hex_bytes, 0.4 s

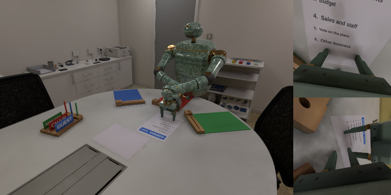R 192 603 1117, -42 64 -65, -37 -77 -52, 33. L 155 618 1059, 7 99 10, -83 0 56, 84. Base. Camera 632, 0 40 92, 100 0 0

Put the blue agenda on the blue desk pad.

804871809800800800B0F7F98007B68008008003C8800800800
